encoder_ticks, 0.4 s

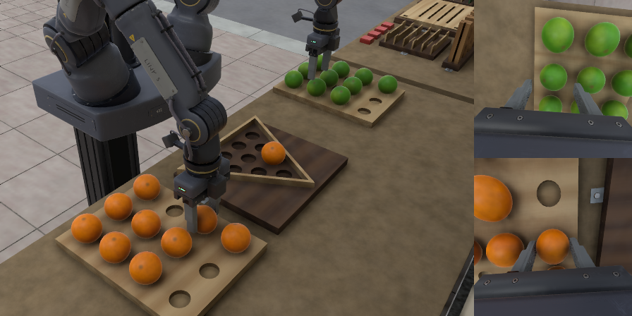R joints 4 44 -8 96 -23 39 7, 491 -275 49, 0 0 -100, -1 100 0, 55. L joints 21 24 -7 112 -25 38 -7, 378 378 97, 0 0 -100, -1 100 0, 70. Torso joints 542. Base. Camera 952 -806 701, -48 66 -58, 79 61 3
2095,2548,1954,3142,1787,2487,2133,55,2284,2315,1970,3326,1762,2476,1967,70,542,0,0,2048

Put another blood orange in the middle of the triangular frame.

2006,2476,1955,3190,1794,2538,2200,53,2284,2316,1970,3326,1762,2476,1966,70,542,0,0,2048
